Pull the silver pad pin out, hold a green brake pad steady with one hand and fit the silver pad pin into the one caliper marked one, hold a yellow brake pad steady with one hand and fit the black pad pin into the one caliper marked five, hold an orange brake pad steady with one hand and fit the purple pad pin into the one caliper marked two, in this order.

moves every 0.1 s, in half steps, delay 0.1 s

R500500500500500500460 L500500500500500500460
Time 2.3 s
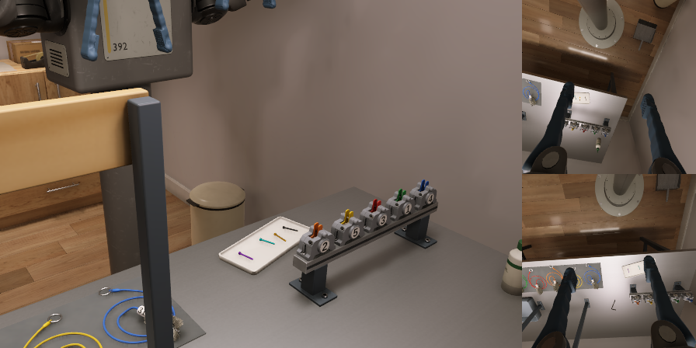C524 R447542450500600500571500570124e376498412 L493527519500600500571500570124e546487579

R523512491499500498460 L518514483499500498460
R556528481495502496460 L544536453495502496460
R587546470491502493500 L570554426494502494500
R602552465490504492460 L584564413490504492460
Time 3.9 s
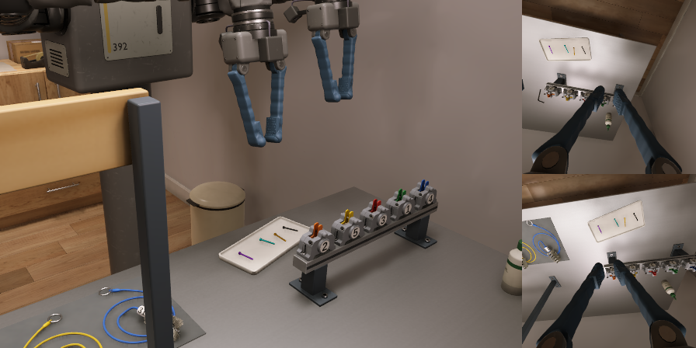C524 R504572430513598483575501566018e416512417 L539563471513598484575500566018e550506562

R607554465488504488500 L584564411489504490500
R608554462491504489500 L586564410489502490500
R608554462491502489500 L587566411488502491500
R606554463489502490500 L585566412488502491500
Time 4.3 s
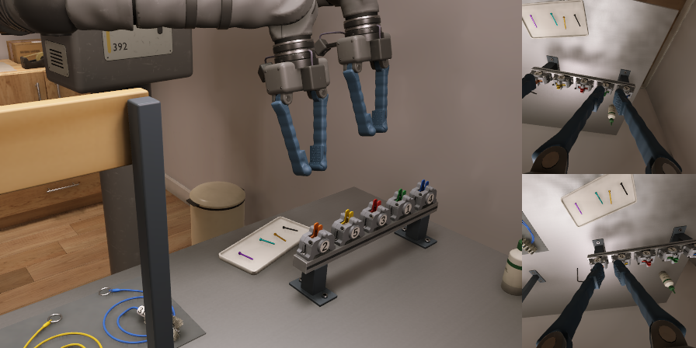C524 R525582423518596477577501564018e429519423 L556576454518596479577500564018e549514553

R587554467490502492500 L570564426490504492500
R558558473 L549558445
R530554480 L527548468
R512546488 L514536480
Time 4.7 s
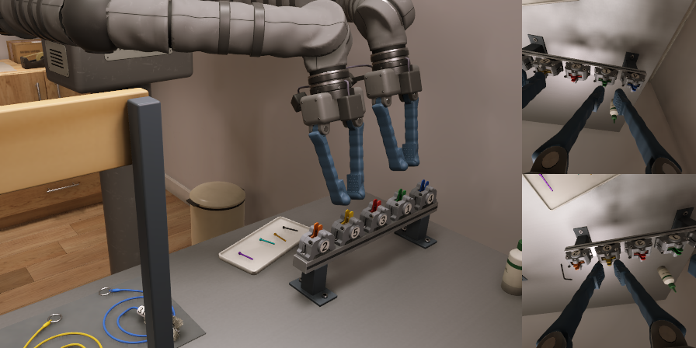C524 R538591418521594473578501563018e441526432 L566586443520595475578500563018e546522543

R504530495498500497500 L508522490
R502516499
hold
hold
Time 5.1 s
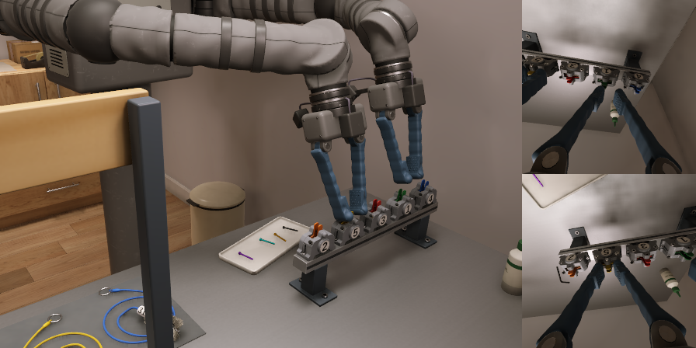C524 R540597416522593472578500563018e442530433 L568591440521594474578500563018e544525540

hold
R499500498500500500482
hold
R501500497
hold
R504500495
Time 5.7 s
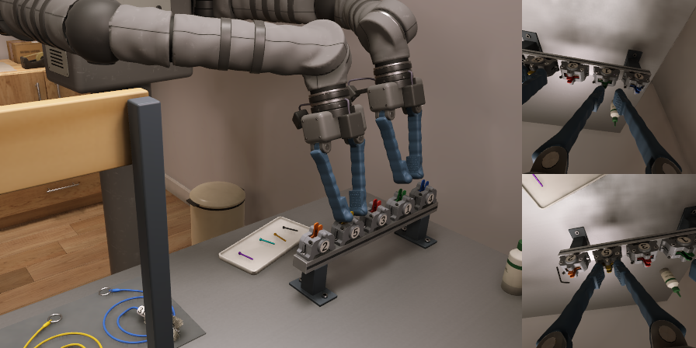C524 R539597416522593472578500563016e442530433 L568591440521594474578500563018e545525541

R507500491
R509500488
R511500487499502498500
R507500489499514498500e513508513
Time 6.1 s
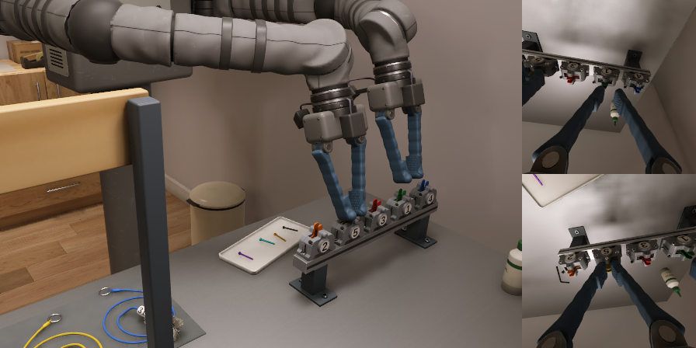C524 R540597416522594472578500563008e442530434 L568591440521594474578500563018e545525541

R504500491499530498500
R500500493499542498500
R499500494499546498500
R497500495499548498500
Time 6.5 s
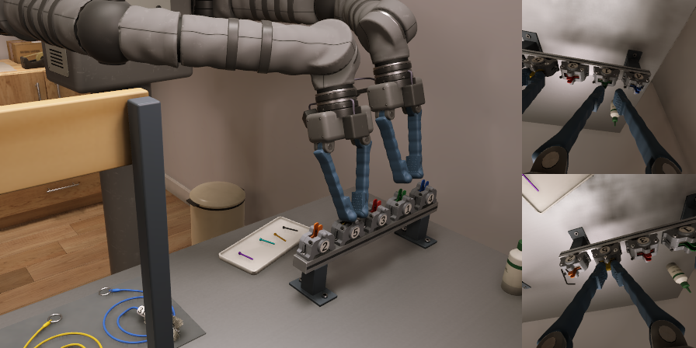C524 R540597415518594470586500552008e445530437 L568591440521594474578500563018e545525541

R495500499499546498500
R491502505500534500500
R489502509500518500500
R488504512
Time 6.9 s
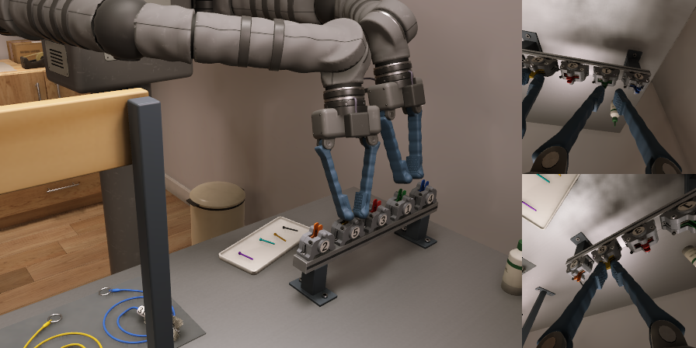C524 R540596414511593465596500529007e449530442 L568591440521594474578500563018e545525541

R488504514
hold
R493506509
R497506502
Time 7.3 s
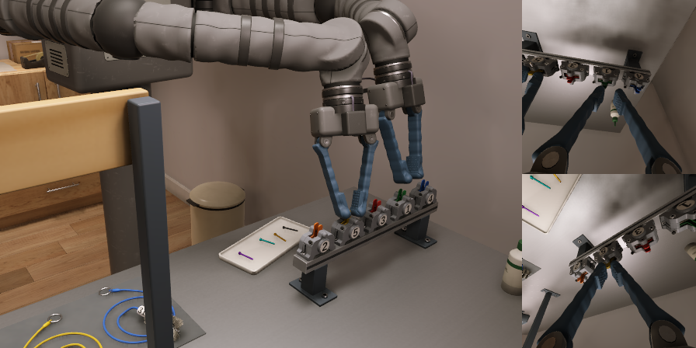C524 R539596415510593465597499526007e449529441 L568591440521594474578500563018e545525541

R498506501
hold
hold
hold
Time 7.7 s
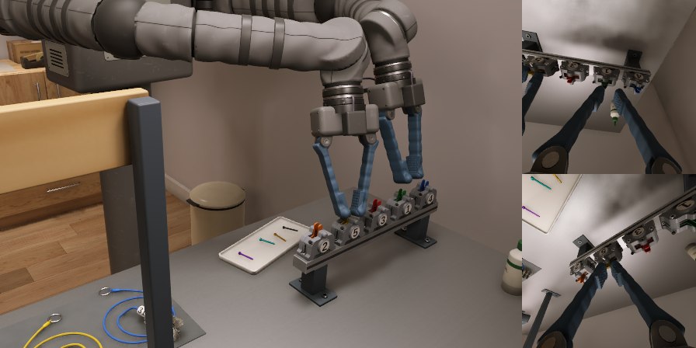C524 R539596415510593465597500526007e449529441 L568591440521594474578500563018e545525541

hold
hold
hold
hold
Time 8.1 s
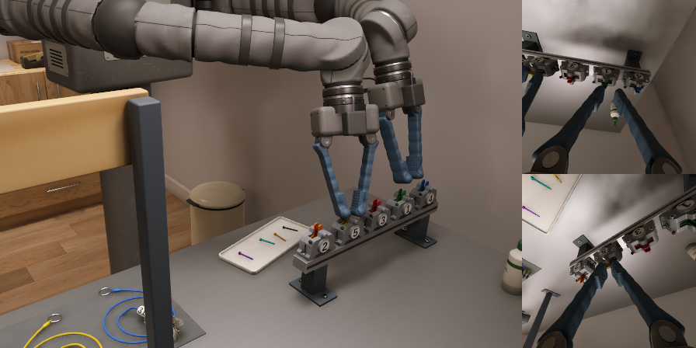C524 R539596415510593465597500526007e449529441 L568591440521594474578500563018e545525541

R500504500501500502510
R500502500501498502507
R498502501500492500500
R499500503500482500500
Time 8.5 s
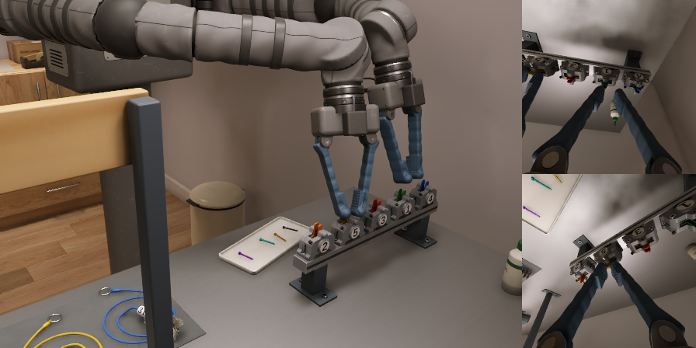C524 R539596415509593466597500526011e450529442 L568591440521594474578500563018e545525541

R495500512503472501500
R491502524506466503500
R484504532506464503500
R479506531506462503500
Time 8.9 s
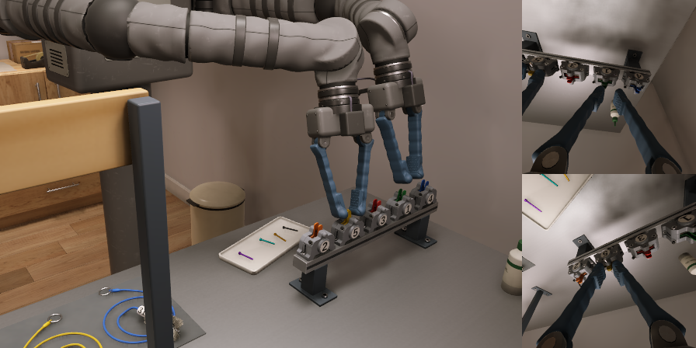C524 R538597417513594468592500539014e446529438 L568591440521594474578500563018e545525541

R479512527506462503500
R482518520506464503500e470518473
R490518511505476504500
R496514505504488502500
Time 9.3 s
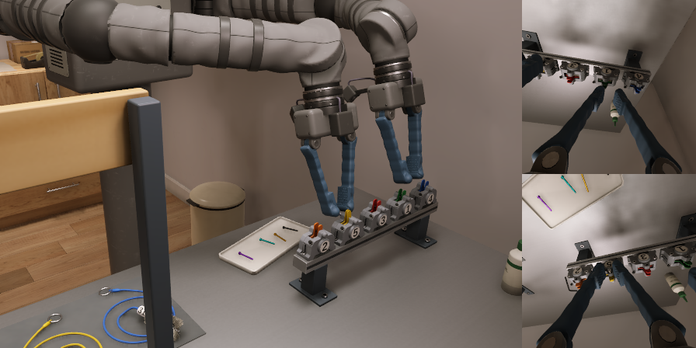C524 R535598422518595474583500556014e440530432 L568591440521594474578500563018e545525541

R500508500
hold
hold
hold
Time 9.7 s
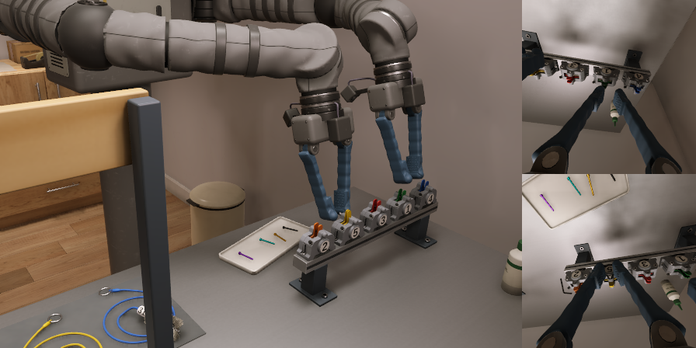C524 R534600423518596477578500563014e439532431 L568591440521594474578500563018e545525541

R502500499500500500494
R503500498
hold
R502500499500500500504
hold
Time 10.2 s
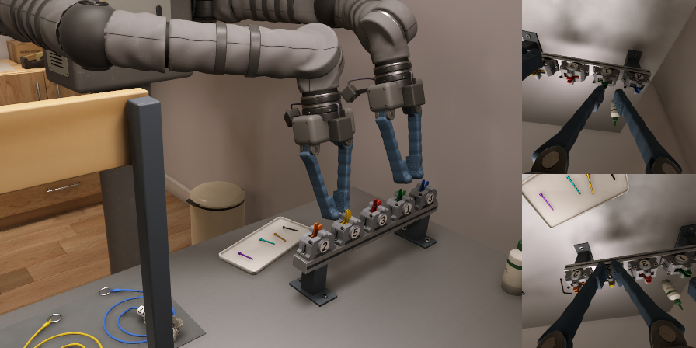C524 R535600422518596478578500563008e440532431 L568591440521594474578500563018e545525541

hold
hold
hold
hold
R502500499500500500492
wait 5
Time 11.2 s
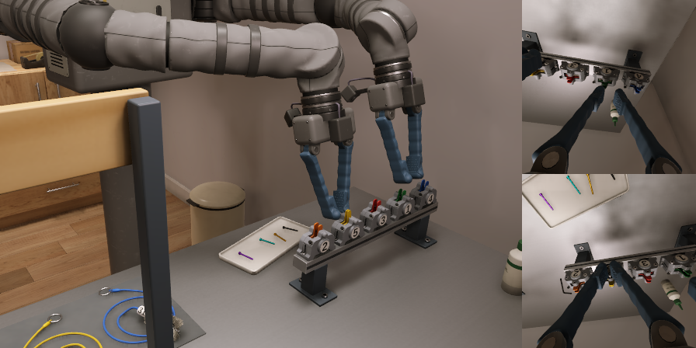C524 R535600422518596478578500563004e440532431 L568591440521594474578500563018e545525541

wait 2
R500500500
R498500501
R498500504
R496500505
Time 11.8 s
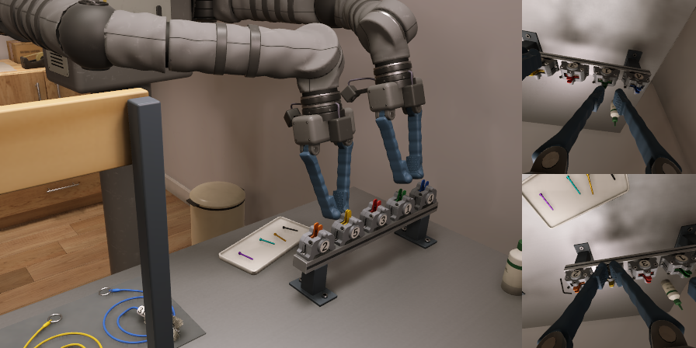C524 R535600422518596478578500563004e440532431 L568591440521594474578500563018e545525541

R496500505
R496500505
R494500506
R493500509
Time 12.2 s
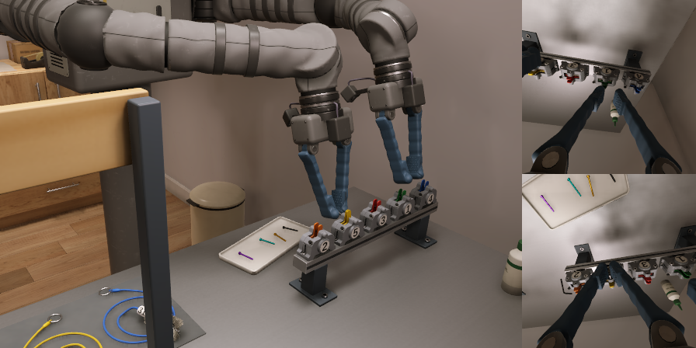C524 R534600423518596477578500563004e439532431 L568591440521594474578500563018e545525541

R492500510
R492500510
R492500510
R491500512
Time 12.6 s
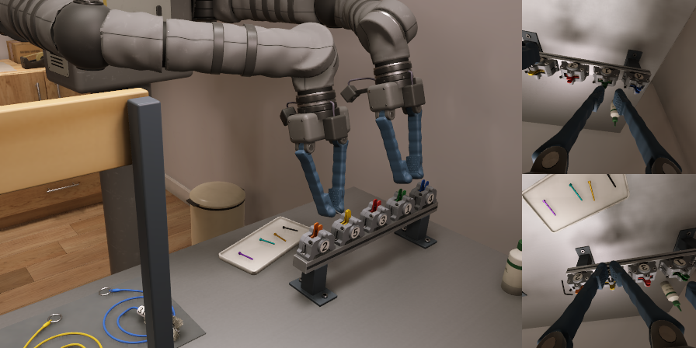C524 R533600425518596477578500563004e438531430 L568591440521594474578500563018e545525541

R488500514
R487500517
R483500519
R483500519
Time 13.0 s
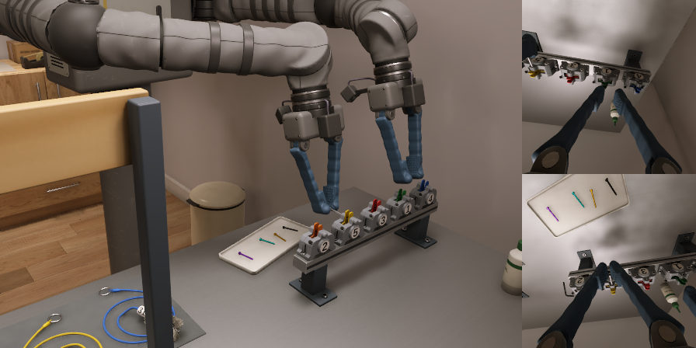C524 R531600427518596477578500563004e437531429 L568591440521594474578500563018e545525541

R488500514
R494500506500500500500
hold
R500500500
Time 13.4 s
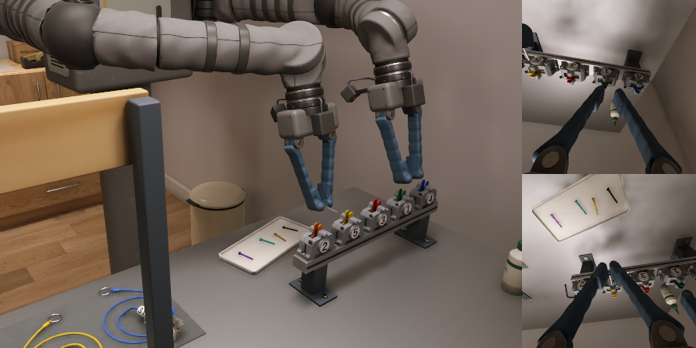C524 R529600429518596477578500563004e435531428 L568591440521594474578500563018e545525541

hold
R502500503502500499500
R515502514509500488500 L499502498
R531502528519500477500 L498502497
R540502537526500469500 L497504495
R545500541528500465500
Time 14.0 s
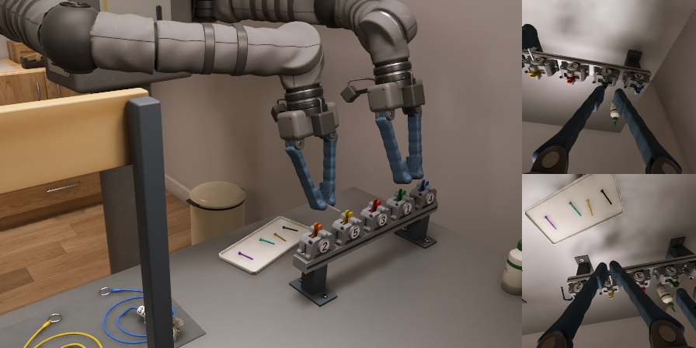C524 R531600431524595482578493563004e434533427 L568591440521594474578500563018e544526540

R545498541529500462500 L498504497
R547498540529500462500e466572490 L498504497
R545498541530500464500 L497504495
R545498541530498464500 L498504497
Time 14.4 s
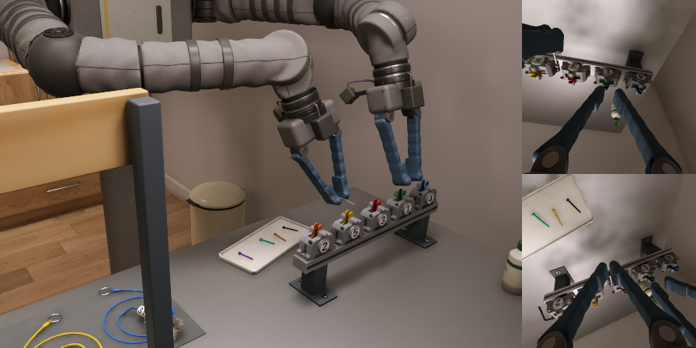C524 R538600438541591495574470560004e429543424 L568591440521594474578500563018e544526540

R545498541529500462500 L498504497
R544498539529500462500 L496504498
R545498541529500462500 L496504498
R544496539530500464500 L498504497
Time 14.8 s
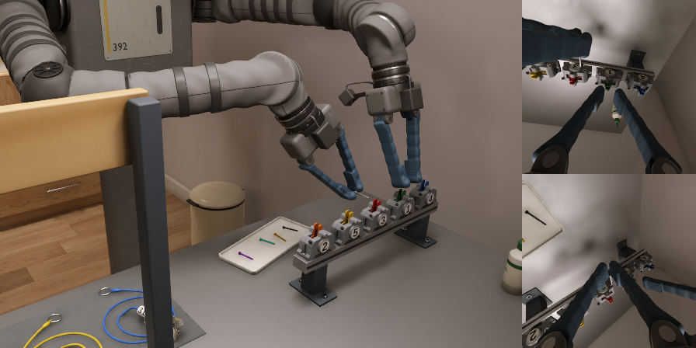C524 R547600445561578512564443551004e425555425 L567592439521594474578500563018e544526539

R545496541530500464500 L498504497
R542496536528500465500 L498504497
R533498520520500474500 L498514497
R523498503 L501522497
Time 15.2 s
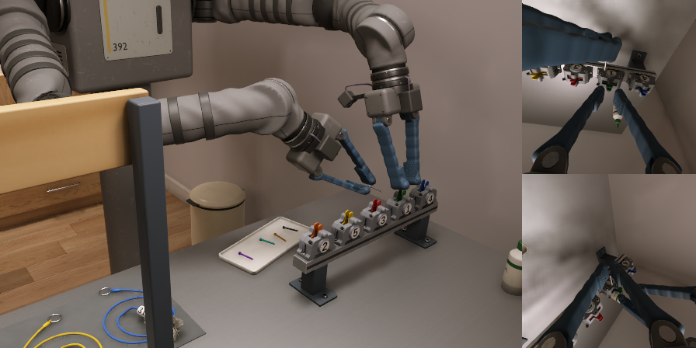C524 R554599452575561524550423540004e422567430 L567593438521594474578500563018e543527538

R512500493 L501524497
R509500492 L502518499
hold
L500504500
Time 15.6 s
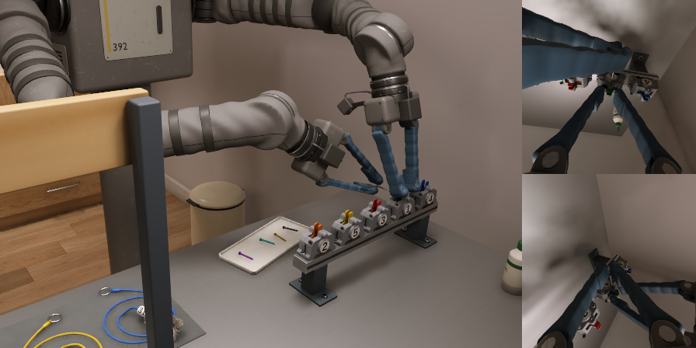C524 R557599452579555527545418536004e423570432 L567596438521594474578500563018e543529538

hold
hold
R502502496 L500500500500500500490
R505502492
R507500491
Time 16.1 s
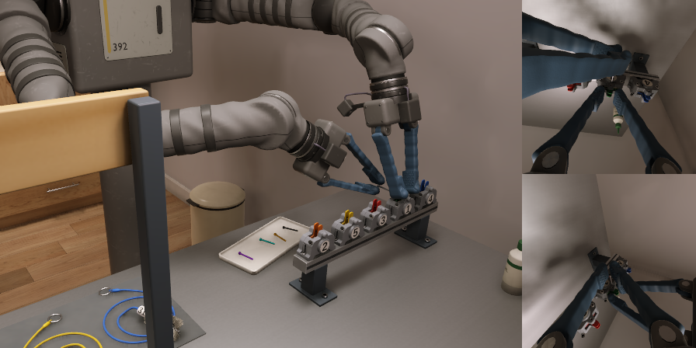C524 R558599452579555527545418536004e423570432 L567597438521594474578500563018e543529538

R507500491
R505500492
R505500492
R506500494 L500498500
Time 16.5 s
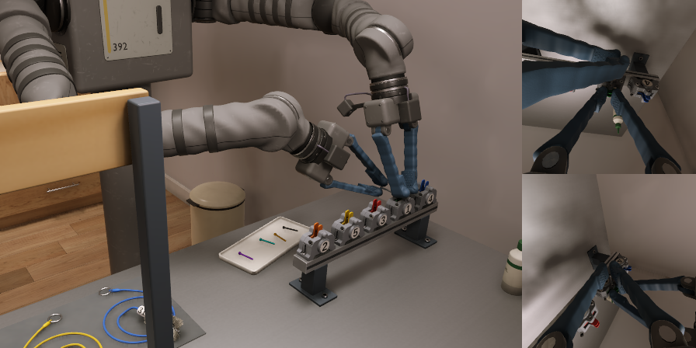C524 R559599450579555527545418536004e424569432 L567597438521594474578500563008e543529538

R506500494
hold
hold
hold
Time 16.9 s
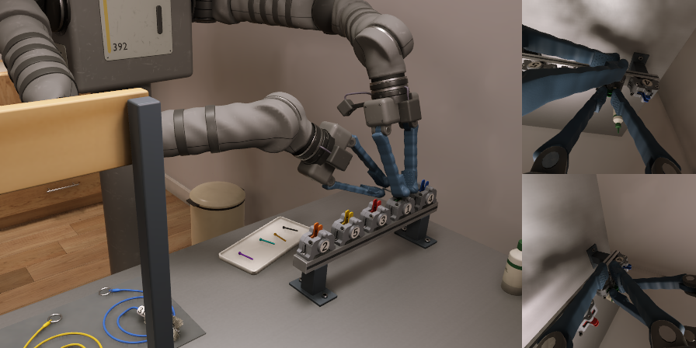C524 R560599449579555527545418536004e425569432 L567597438521594474578500563008e543529538

hold
R502500499
R502500496
R504500495
R506500494 L500498500
R504500495
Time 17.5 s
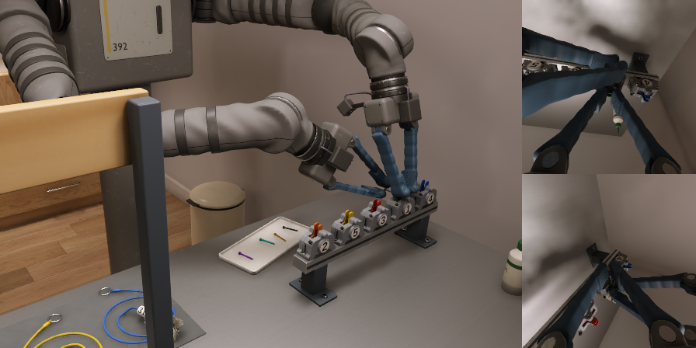C524 R560599449579555527545418536004e425569433 L567597438521594474578500563008e543529538

R504500495
R505500492
R507500491
R508500490
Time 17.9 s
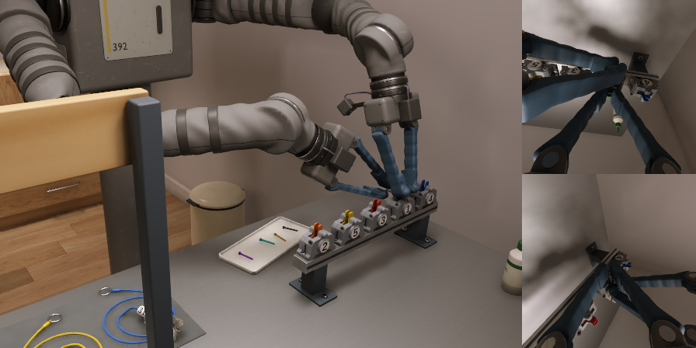C524 R561599448579555527545418536004e426568433 L567596438521594474578500563008e543529538

R508500490
R508500490
hold
hold
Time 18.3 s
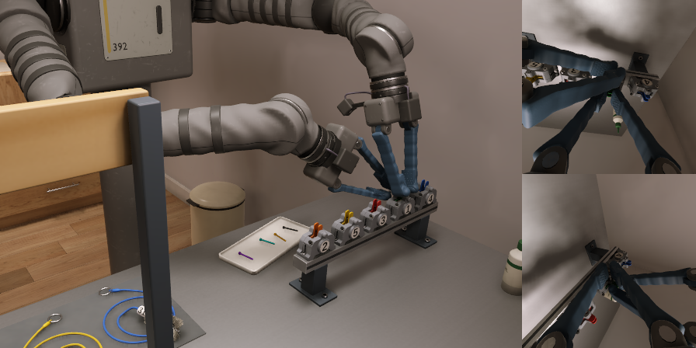C524 R562599447579555527545418536004e427568433 L567596438521594474578500563008e543529538

hold
R500500500
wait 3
R500500500500500500510
R500500500500500500504
hold
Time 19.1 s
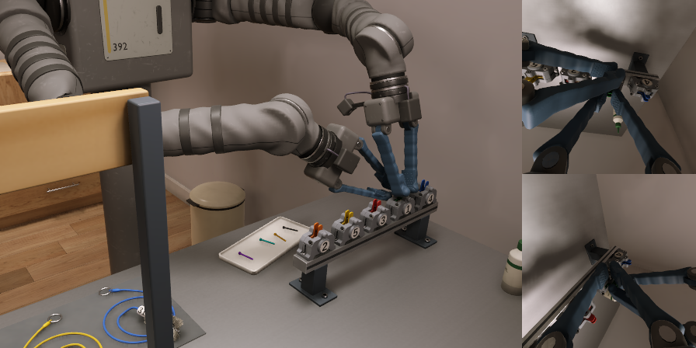C524 R562599446579555527545418536004e428567433 L567596438521594474578500563008e543529538

hold
hold
hold
hold
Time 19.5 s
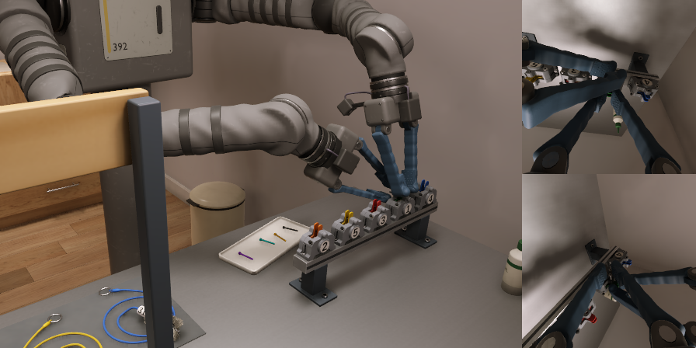C524 R562599446579555527545418536010e427568433 L567596438521594474578500563008e543529538

R498500504504504502500
R492500510508508505500
R486506511511510507500
R482514508512512509500
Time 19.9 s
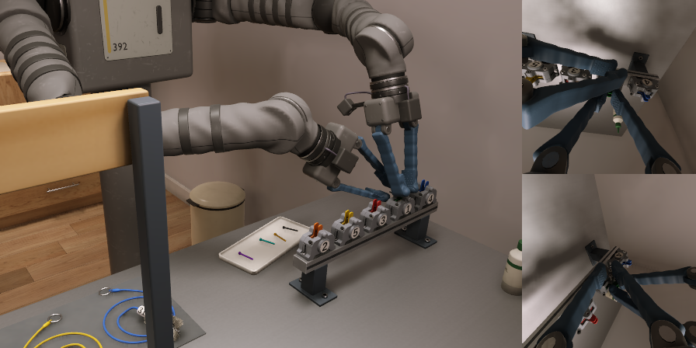C524 R562599447579556526547418533010e427568433 L567596438521594474578500563008e543529538

R487514501510508508500
R495510496
R504504491
R507500489
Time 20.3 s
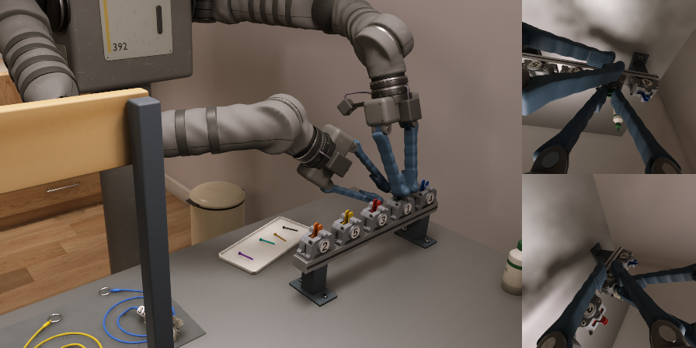C524 R560601447578558526552419526010e425569433 L567596438521594474578500563008e543529538

R507500489
R507500489
R507500489
hold
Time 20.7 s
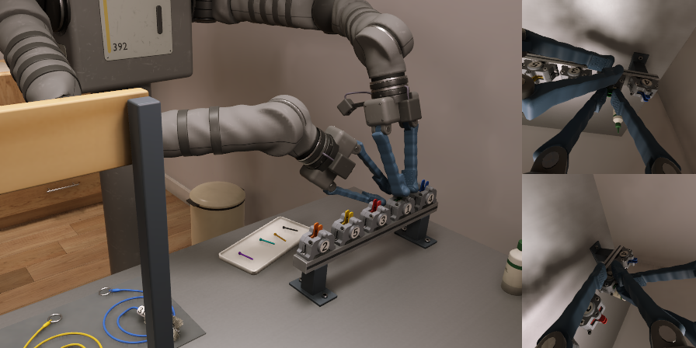C524 R561602446577558526552419526010e427568433 L567596438521594474578500563008e543529538

R505500492
R503500494
hold
hold
R498500501500502500506 L499502498500498500508
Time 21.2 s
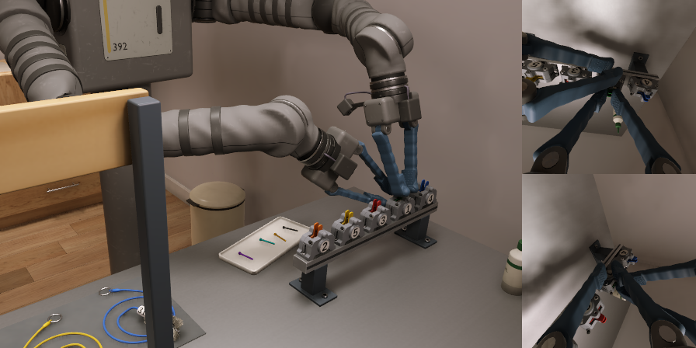C524 R561602446577558526552419527010e427568433 L567596438521594474578500563008e543529538

R492500507 L500500500
R482500520 L500494500
R468502533 L498484504
R450508530502494503500 L489476513
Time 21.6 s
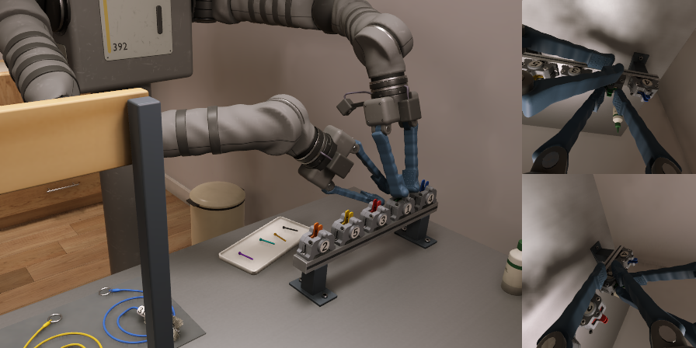C524 R559602447578558525552419526014e426568433 L567596438522594474577500563016e543528538

R432516519506488506500 L475474524
R421524507510484508500 L449482535505490509500
R414528504510482508500 L422496541513480518500
R415526502510480508500 L409514538518472527500
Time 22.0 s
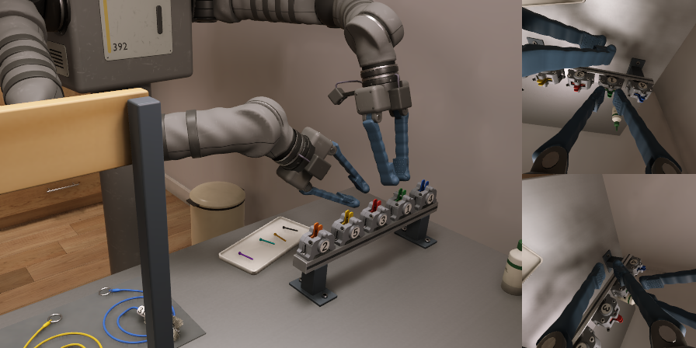C524 R548604451574559531553420527016e418570429 L561592442520595475576501565016e545526541

R415526502509480511500 L407532532521470527500
R416528503511480510500 L412552524521470527500
R414526504511480510500 L415566518521470527500
R413528503511482510500 L419572516519470528500
